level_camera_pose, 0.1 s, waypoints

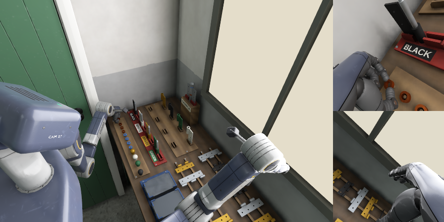R 301 579 355, 0 100 0, 83 0 55, 96, tips 15 -12 123, 21 106 124, 4 106 125, -13 107 122, -28 104 102. L -304 878 915, 0 100 5, -4 5 -100, 5, tips 18 -32 106, 18 -60 108, 6 -44 65, -10 -41 58, -22 -41 52. Base. Camera 1749, 0 66 75, 100 0 0
R575645339500600500583500555096t500500500i500500500m500500500r500500500l500500500 L424719479500600505496505400005t500500500i500500500m500500500r500500500l500500500 B500500500

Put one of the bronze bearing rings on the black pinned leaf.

L430704482501600505480505402000t500498498i501505498r500499499l501501501
